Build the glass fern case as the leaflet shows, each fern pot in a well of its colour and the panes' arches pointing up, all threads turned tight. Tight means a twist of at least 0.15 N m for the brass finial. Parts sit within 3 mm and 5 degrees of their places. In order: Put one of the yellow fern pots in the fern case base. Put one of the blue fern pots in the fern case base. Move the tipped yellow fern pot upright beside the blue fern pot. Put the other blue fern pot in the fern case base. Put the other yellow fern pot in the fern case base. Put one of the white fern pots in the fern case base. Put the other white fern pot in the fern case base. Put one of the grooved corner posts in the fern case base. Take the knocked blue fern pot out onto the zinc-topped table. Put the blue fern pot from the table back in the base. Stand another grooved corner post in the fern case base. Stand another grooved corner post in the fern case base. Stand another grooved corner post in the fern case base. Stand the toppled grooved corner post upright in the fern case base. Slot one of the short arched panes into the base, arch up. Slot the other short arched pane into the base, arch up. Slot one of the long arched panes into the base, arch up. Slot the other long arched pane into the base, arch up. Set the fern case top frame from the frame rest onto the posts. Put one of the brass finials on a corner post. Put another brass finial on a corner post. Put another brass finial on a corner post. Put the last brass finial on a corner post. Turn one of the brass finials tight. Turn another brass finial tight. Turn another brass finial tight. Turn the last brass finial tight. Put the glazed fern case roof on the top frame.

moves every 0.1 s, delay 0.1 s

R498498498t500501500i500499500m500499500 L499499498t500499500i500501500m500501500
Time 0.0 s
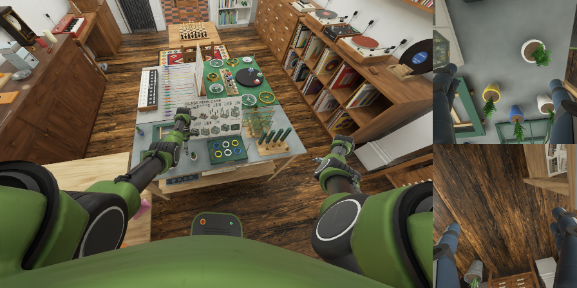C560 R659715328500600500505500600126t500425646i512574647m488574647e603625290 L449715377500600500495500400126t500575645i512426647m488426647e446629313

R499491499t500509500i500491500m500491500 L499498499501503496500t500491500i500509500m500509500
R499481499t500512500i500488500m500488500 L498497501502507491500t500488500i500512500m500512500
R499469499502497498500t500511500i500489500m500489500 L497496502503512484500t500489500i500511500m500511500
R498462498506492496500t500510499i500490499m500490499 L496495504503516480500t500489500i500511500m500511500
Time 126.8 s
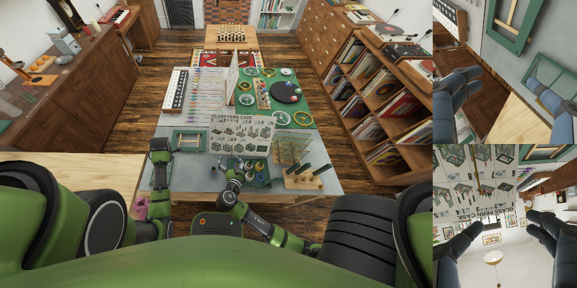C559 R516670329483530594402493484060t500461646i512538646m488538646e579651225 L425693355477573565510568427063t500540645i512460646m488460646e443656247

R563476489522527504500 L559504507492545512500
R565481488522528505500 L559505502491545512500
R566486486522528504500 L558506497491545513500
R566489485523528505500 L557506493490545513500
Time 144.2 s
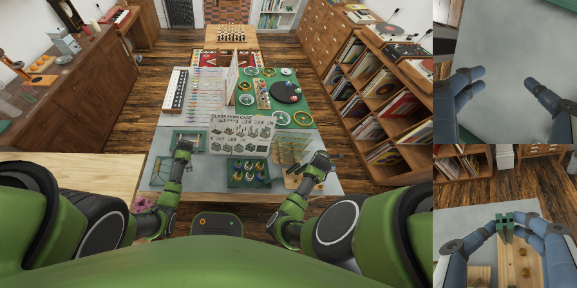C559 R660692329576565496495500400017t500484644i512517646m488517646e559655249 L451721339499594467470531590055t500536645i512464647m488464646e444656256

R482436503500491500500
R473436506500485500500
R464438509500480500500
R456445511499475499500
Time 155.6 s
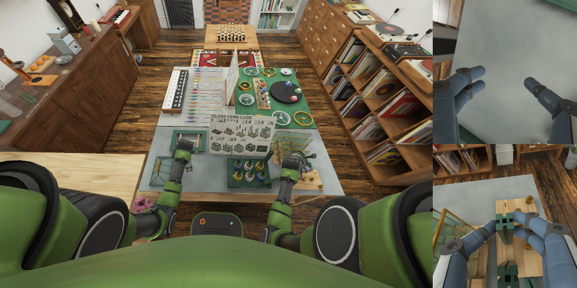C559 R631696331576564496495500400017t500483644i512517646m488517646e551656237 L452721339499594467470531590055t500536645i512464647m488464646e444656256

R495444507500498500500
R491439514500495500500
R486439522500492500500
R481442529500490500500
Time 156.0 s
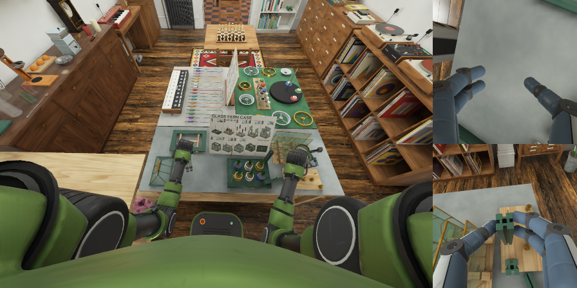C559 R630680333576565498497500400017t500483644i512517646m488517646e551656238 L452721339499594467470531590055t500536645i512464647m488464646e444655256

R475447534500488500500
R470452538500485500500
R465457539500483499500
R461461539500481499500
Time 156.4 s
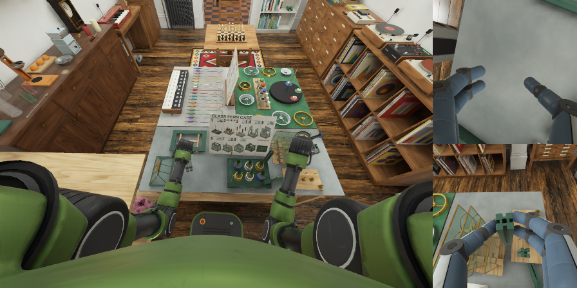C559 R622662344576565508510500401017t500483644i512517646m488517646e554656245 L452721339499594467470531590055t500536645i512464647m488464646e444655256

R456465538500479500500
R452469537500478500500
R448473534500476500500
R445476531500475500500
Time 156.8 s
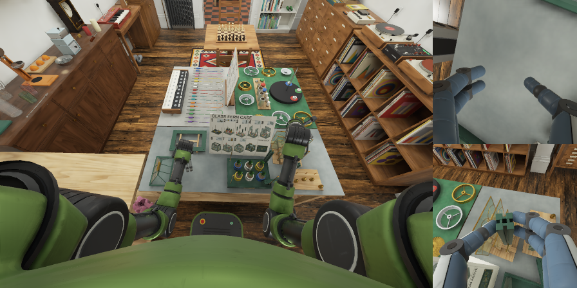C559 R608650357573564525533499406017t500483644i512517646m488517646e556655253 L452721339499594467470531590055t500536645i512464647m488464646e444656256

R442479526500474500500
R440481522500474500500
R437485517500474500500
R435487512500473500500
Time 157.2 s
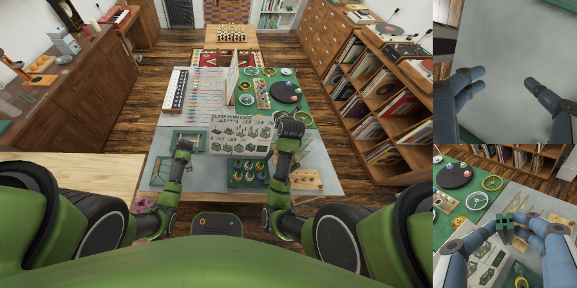C559 R592644367565564542555499417017t500483644i512517646m488517646e555655257 L452721339499594467470531590055t500536645i512464647m488464646e444655256

R434490506500473500500
R434492500500473500500
R433495494499473501500
R434497489499474501500
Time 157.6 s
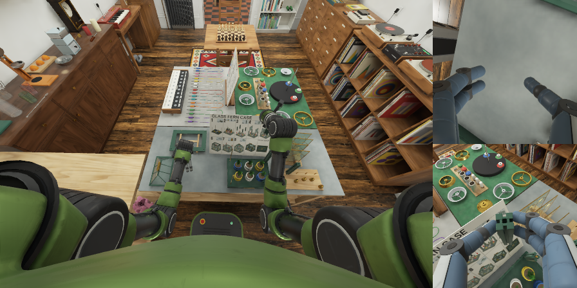C559 R570640372549563559578498437017t500483644i512517646m488517646e554655257 L452721339499594467470531590055t500536645i512464647m488464646e444655256

R435499483499474501500
R436502479500475500500
R437505474500477500500
R440509471500478500500
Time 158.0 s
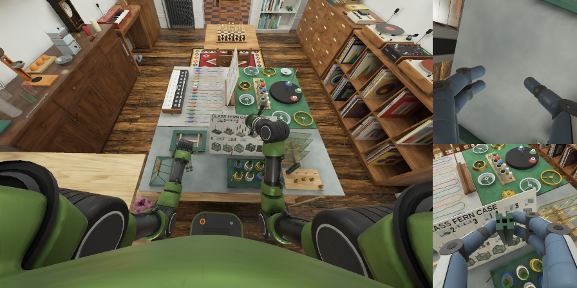C559 R545639368527564572594498466017t500483644i512517646m488517646e552655253 L452721339499594467470531590055t500536645i512464647m488464646e444655256

R447514470499481500500
R456518471499484501500
R469521478499489501500
R482520485
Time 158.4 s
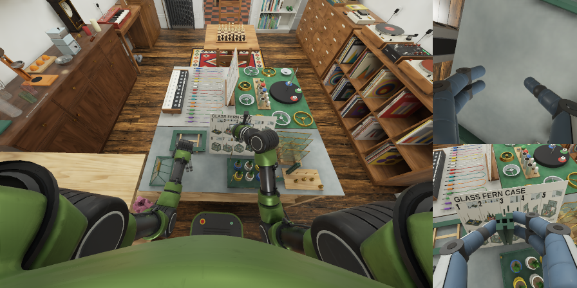C559 R526643359511564576599497489017t500483644i512517646m488517646e553656245 L452721339499594467470531590055t500536645i512464647m488464646e444656256

R492514492500497500500
R497508496
hold
hold
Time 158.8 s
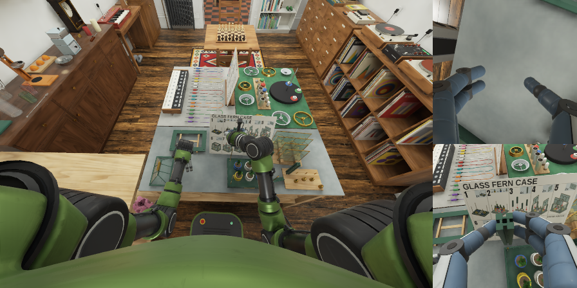C559 R521648355506564576600497494017t500483644i512517646m488517646e554656240 L452721339499594467470531590055t500536645i512464647m488464646e444655256

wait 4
R501499499
hold
hold
R501499498
hold
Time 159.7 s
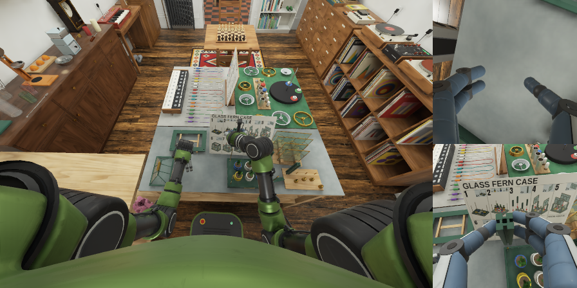C559 R521649355506564576600497494017t500483644i512517646m488517646e554656240 L452721339499594467470531590055t500536645i512464647m488464646e444655256

hold
R500500494500499500500
R499500491
R499501487500498501500
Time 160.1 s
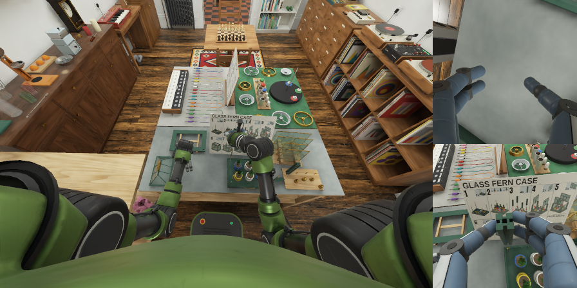C559 R521649355506565576600497495017t500483644i512517646m488517646e554656239 L452721339499594467470531590055t500536645i512464647m488464646e444655256

R499501487
R499501490
R499502494
R499503498
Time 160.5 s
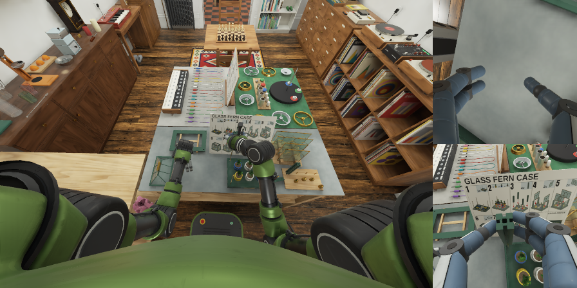C559 R521649351504565576600498496017t500483644i512517646m488517646e555656235 L452721339499594467470531590055t500536645i512464647m488464646e444656256

R500504499499500500500
R500505499
R500504498
R500503498
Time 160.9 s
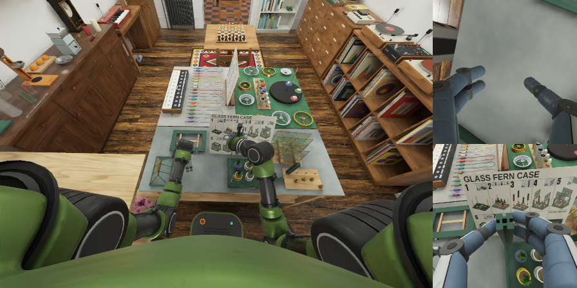C559 R521651351504565576600498496017t500483644i512517646m488517646e555656235 L452721339499594467470531590055t500536645i512464647m488464646e444655256

hold
hold
Rt500511496i500489496m500488496
hold
hold
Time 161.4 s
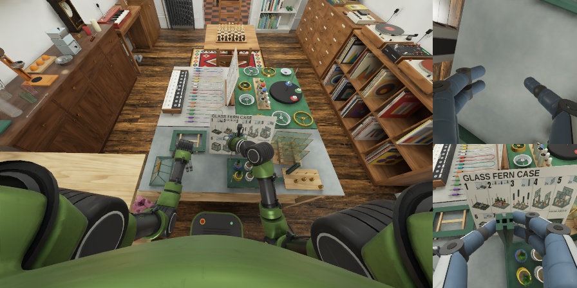C559 R521652351504565576600498496017t500483644i512517646m488517646e555656234 L452721339499594467470531590055t500536645i512464647m488464646e444655256

R500510499
R500522499
R500540498
R500552498
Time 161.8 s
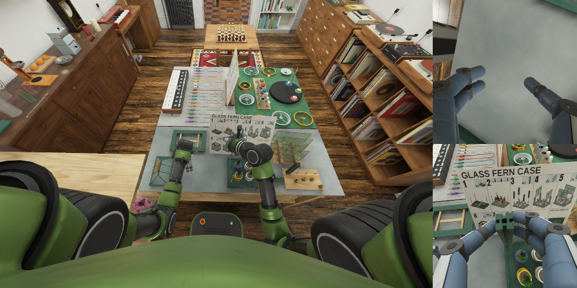C559 R521656351504565575600498496017t500483645i512517646m488517646e556655233 L452721339499594467470531590055t500536645i512464647m488464646e444655256

R500562498
R500566498
R500565498
R500559498
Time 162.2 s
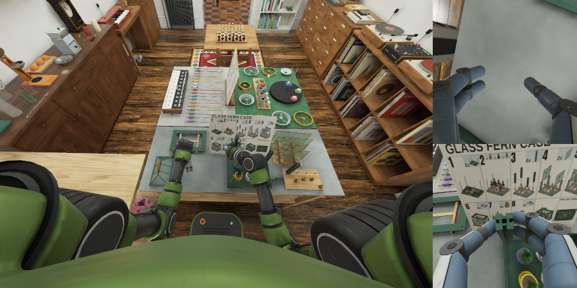C559 R521674351504565576600498496017t500483645i512517646m488517646e557655226 L452721339499594467470531590055t500536645i512464647m488464646e444655256

R500547498
R500535498
R500523499
R500516499
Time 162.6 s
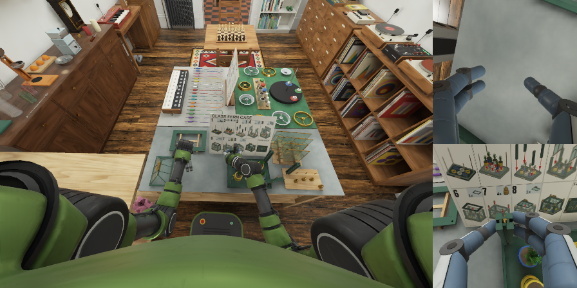C559 R521692351504565576600498496017t500483645i512517646m488517646e558654224 L452721339499594467470531590055t500536645i512464647m488464646e444655256

R500509499
hold
hold
hold
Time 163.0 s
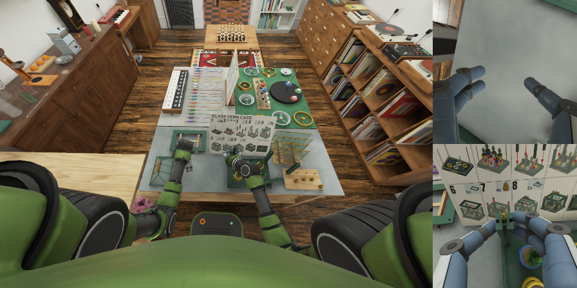C559 R521695351504565576600498496017t500483645i512517646m488517646e558654225 L452721339499594467470531590055t500536645i512464647m488464646e444656256

hold
Rt500506498i500494498m500494498
R500500499t500501500i500500501m500499500
Rt500498500i500502500m500502500
R500501499t500497500i500503500m500503500
Rt500496500i500504500m500504500
R500499499
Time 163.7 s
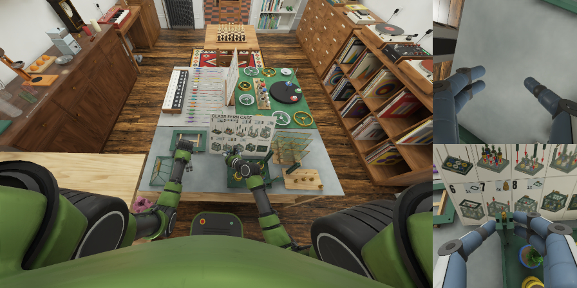C559 R521695351504565576600498496022t500481645i512520646m488519646e558654225 L452721339499594467470531590055t500536645i512464647m488464646e444655256

Rt500497500m500503500
Rt500497500i500502500m500502500
Rm500502500
hold
Rt500499500i500501500
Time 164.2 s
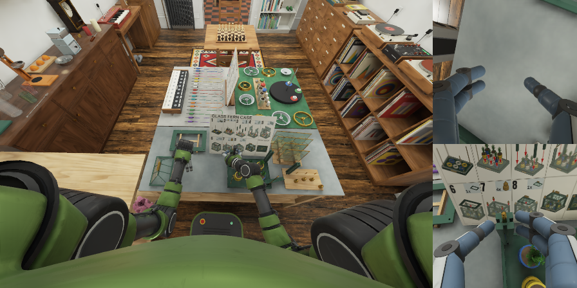C559 R521695351504565576600498496030t500476645i512523646m488523646e558654225 L452721339499594467470531590055t500536645i512464647m488464646e444655256

hold
R500497499 L500497499
R500490499e500491500 L500491499e500491501
R500482499e500482500 L500482499e500482501
R500476499e500475501 L500476499e500475501
R500477499e500476501 L500477499e500476501
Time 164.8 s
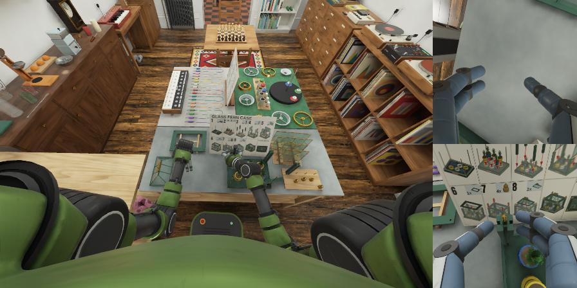C559 R521695351504565576600498496031t500475645i512524646m488524646e558654224 L452720339499594467470531590055t500536645i512464647m488464646e444655256

R500483499e500483501 L500483499e500483501
hold
hold
hold
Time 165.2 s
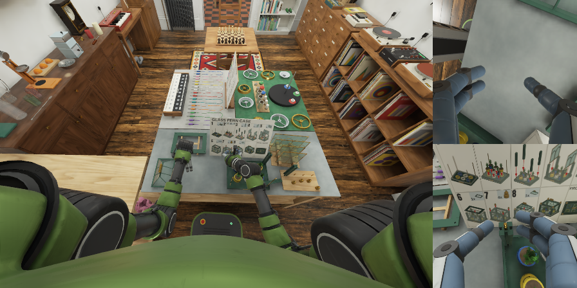C559 R521695351504565576600498496031t500475645i512524646m488524646e558654225 L452721339499594467470531590055t500536645i512464647m488464646e444655256

R500498499t500498500i500502500m500502500
R503490498
R509481497498502501500
R522474495494505503500
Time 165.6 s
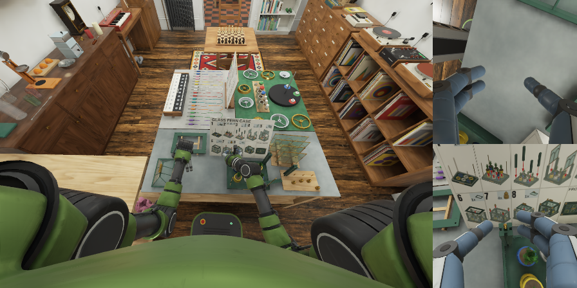C559 R521695351504565576600498496034t500474645i512525646m488525646e558654224 L452721339499594467470531590055t500536645i512464647m488464646e444655256

R536473493489508505500
R550477490485511507500
R559481489482513508500
R563487488481514509500
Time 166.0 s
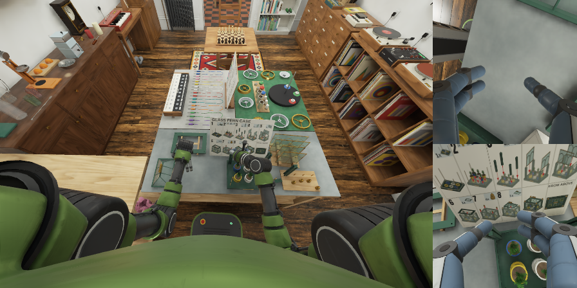C559 R533686349506574566599503487035t500473645i512525646m488526646e556654224 L452721339499594467470531590055t500536645i512464647m488464646e444655256

R566491488480515509500
R566495487480515509500
R567497488480515509500
R567499487480515509500
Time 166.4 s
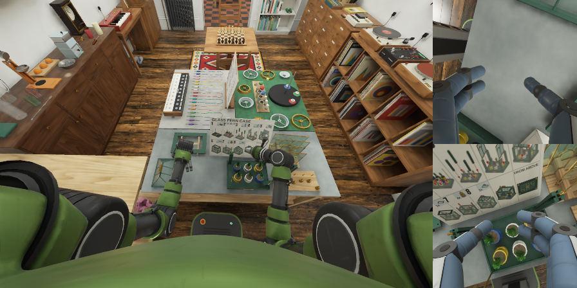C559 R555683344506588547595509470035t500473645i512525646m488526646e551655229 L452721339499594467470531590055t500536645i512464647m488464646e444655256

R567500488480515509500
R567502487480515509500
R567503488480515509500
R567504487479515509500
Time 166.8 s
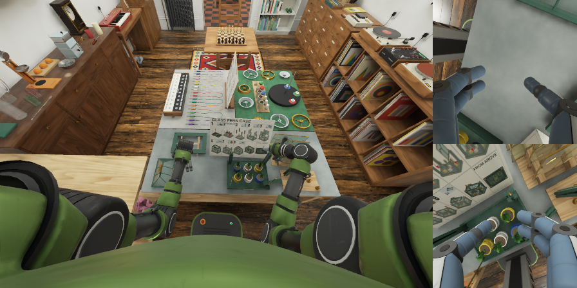C559 R577684340502597526587511453035t500473645i512525646m488526646e553656241 L452721339499594467470531590055t500536645i512464647m488464646e444655256

R567505488479515509500
R567507488480515509500
R566509488480514509500
R562512488482513508500
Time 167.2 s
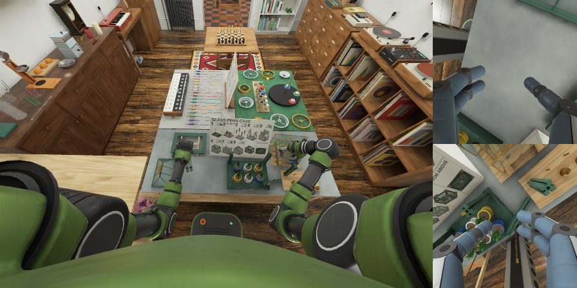C559 R599686336494600503577507436035t500473645i512525646m488526646e563654255 L452721339499594467470531590055t500536645i512464647m488464646e444656256

R554515489484512507500
R537519492489508505500
R521520495493505502500
R508515497 L499500499
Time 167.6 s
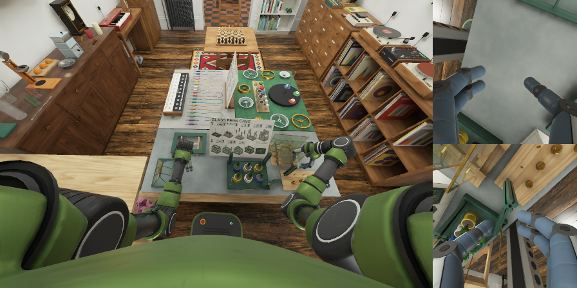C559 R615692332484598488568502427035t500473645i512525646m488526646e575650265 L451721339499594467470531590055t500536645i512464647m488464646e444655256

hold
hold
hold
hold
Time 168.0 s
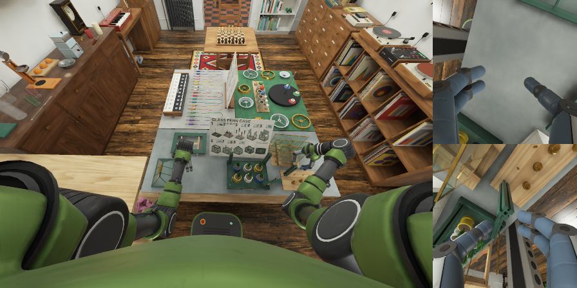C559 R617695332485598486567500426035t500473645i512525646m488526646e577650266 L452721339499594467470531590055t500536645i512464647m488464646e444656256

hold
hold
hold
R498499500
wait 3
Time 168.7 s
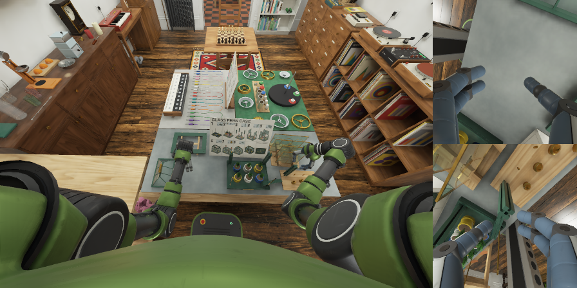C559 R617695332485598486567500426035t500473645i512525646m488526646e576650266 L451721339499594467470531590055t500536645i512464647m488464646e444656256

hold
R499506499
R499513500500499500500
R498521500
R499524500
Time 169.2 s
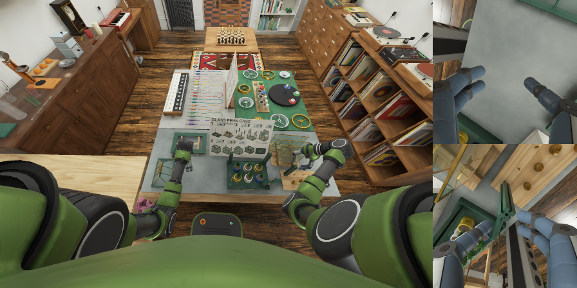C559 R616697332485598486567500426035t500473645i512525646m488526646e576650266 L451721339499594467470531590055t500536645i512464647m488464646e444656256

R499523499
R499519499
R499512499
hold
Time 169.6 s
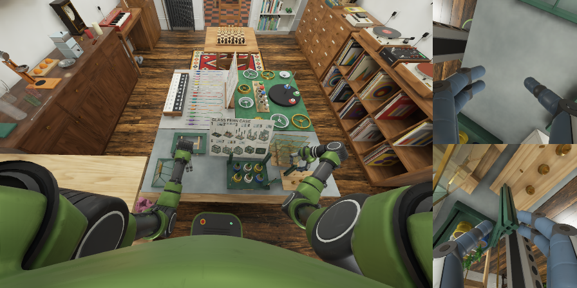C559 R616704333485598485568500427035t500473645i512525646m488526646e576650266 L451721339499594467470531590055t500536645i512464647m488464646e444655256

hold
hold
hold
Rt500507500i500492500m500492500
Rt500511500i500489500m500488500
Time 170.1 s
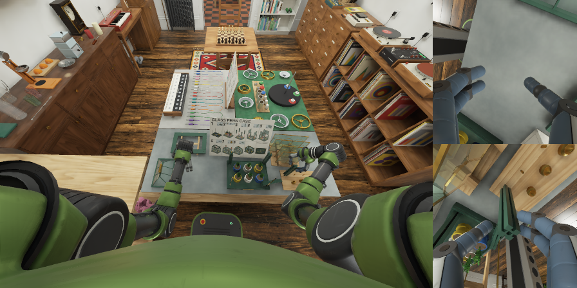C559 R616706333485598486568500427035t500474645i512525646m488525646e576650266 L451721339499594467470531590055t500536645i512464647m488464646e444656256

Rt500511500i500489500m500488500
Rt500501500i500499500m500499500
Rt500505498i500496498m500497498
Rt500511495i500492496m500492496
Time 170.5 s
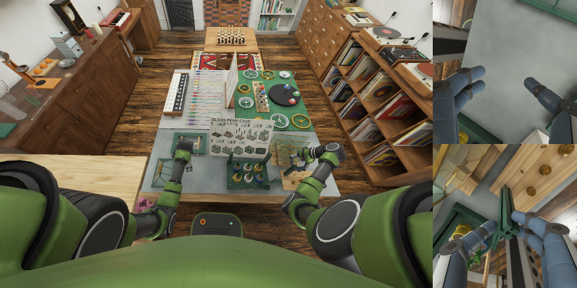C559 R616706333485598486568500427021t500480646i512518647m488518647e576650266 L451721339499594467470531590055t500536645i512464647m488464646e444656256

Rt500514494i500490496m500490496
hold
Ri500489497m500489497
hold
hold
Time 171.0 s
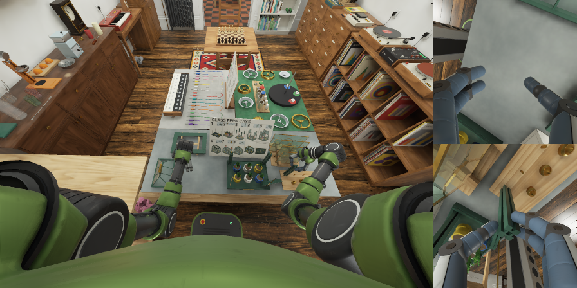C559 R616706333485598486568500427017t500483644i512517646m488517646e576650265 L451721339499594467470531590055t500536645i512464647m488464646e444655256

R499490499
R498480499
R491468497
R481459495
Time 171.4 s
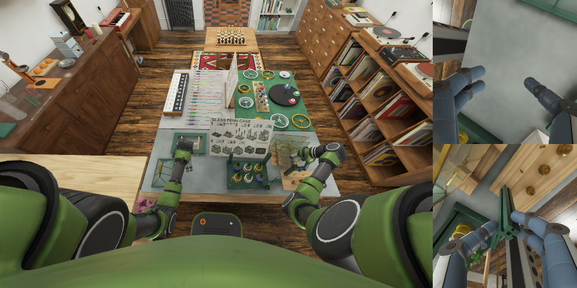C559 R616704333485598486568500426017t500483644i512517646m488517646e576650265 L451721339499594467470531590055t500536645i512464647m488464646e444655256

R465456492
R452457489
R443460486500499499500
R439462485
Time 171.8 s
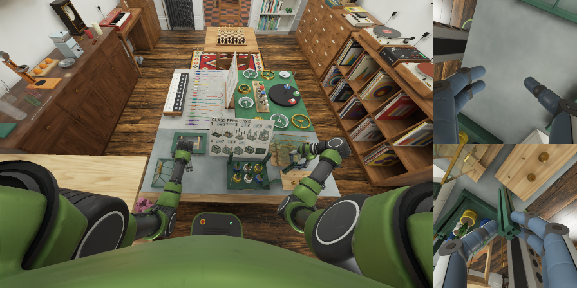C559 R607691331485598486568500427017t500483644i512517646m488517647e571652262 L451721339499594467470531590055t500536645i512464647m488464646e444655256

R438463485
R437464485500500500500
R437466485500500500500
R436467485
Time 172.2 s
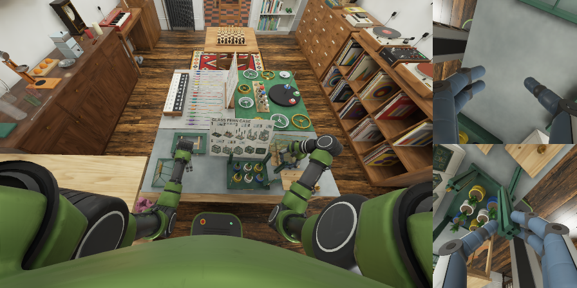C559 R590680327487598486569499427017t500483644i512517646m488517647e562655254 L452721339499594467470531590055t500536645i512464647m488464646e444656256

R436467485500500499500
R435467485
R435468485
R435470484500499500500
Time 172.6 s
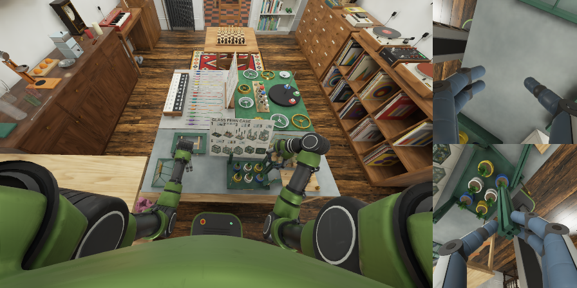C559 R566667321489598486569498427017t500483644i512517646m488517647e555656247 L452721339499594467470531590055t500536645i512464647m488464646e444655256

R435471485500499500500
R434473485
R433475485500500500500
R433478485500500500500
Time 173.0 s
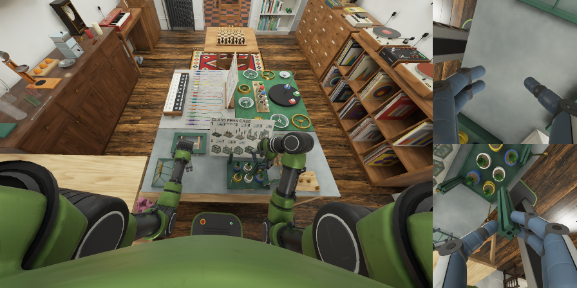C559 R545658317490599486569497428017t500483644i512517646m488517647e554656244 L452721339499594467470531590055t500536645i512464647m488464646e444655256

R435484485
R440492486500500500500
R455504489500500500500
R472513493
